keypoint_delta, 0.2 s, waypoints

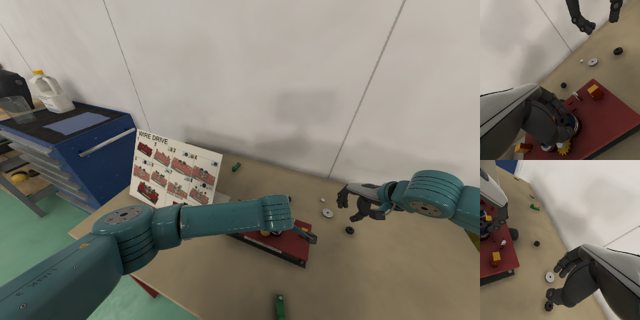R 329 438 316, 0 100 0, -11 0 99, 32, tips 15 23 124, 24 71 125, 6 70 125. L 120 499 309, 0 100 0, -32 0 -95, 24, tips 15 -27 124, 24 -66 125, 6 -66 126. Base. Camera 601, 0 61 79, 100 0 0

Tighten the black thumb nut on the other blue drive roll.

R500500500500500495499500504t500500500i500500500m500500500 L500500500502500507498500493t500497500i500505500m500505500
